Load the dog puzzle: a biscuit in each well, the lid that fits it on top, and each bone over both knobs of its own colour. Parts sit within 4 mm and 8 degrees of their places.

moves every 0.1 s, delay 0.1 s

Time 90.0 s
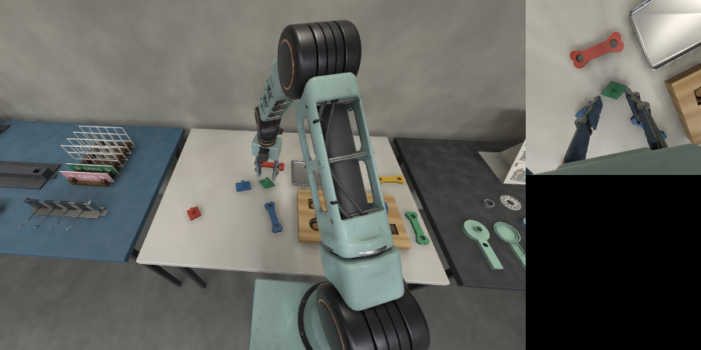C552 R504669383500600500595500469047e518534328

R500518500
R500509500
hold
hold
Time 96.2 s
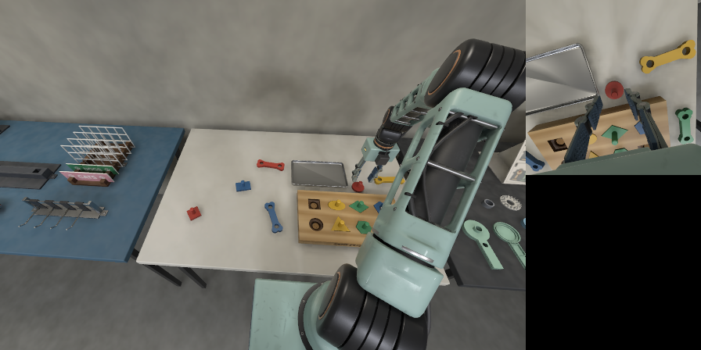C552 R601665378500600499600500494052e575535320

hold
hold
R501514499500500500476
R503526499
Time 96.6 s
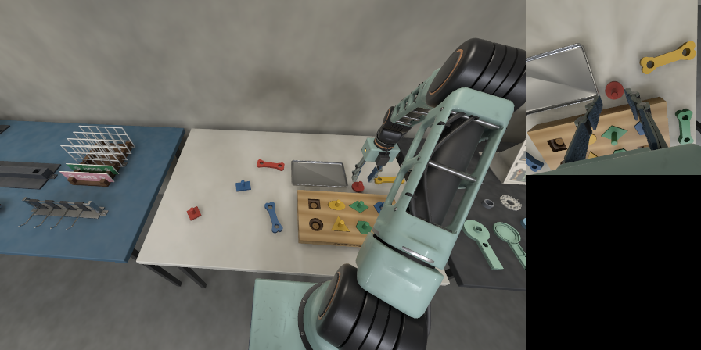C552 R601665378500600500600500495052e575535320

R503527500
R501517500
R500509500
hold
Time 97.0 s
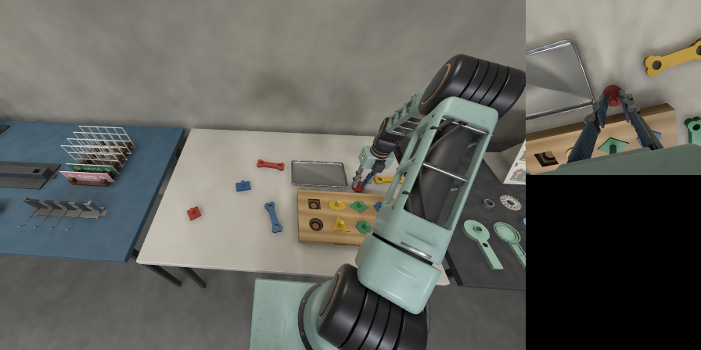C552 R601675378500600500600500495028e577541323

hold
R500500500500500500484
R500500500
hold
hold
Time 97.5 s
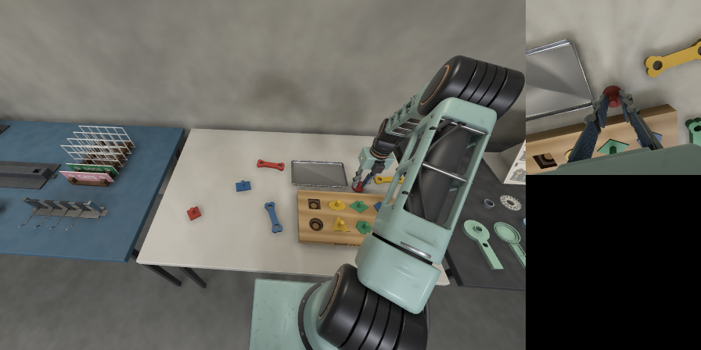C552 R602675378500600500600500495023e577542323

hold
hold
R499490499
R497478497
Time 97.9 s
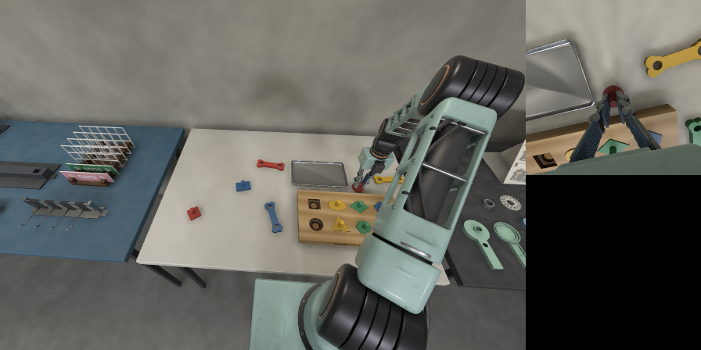C552 R601675378500600500600500495015e577542323

R488468489
R477465480500501500500
R467470473
R461478468
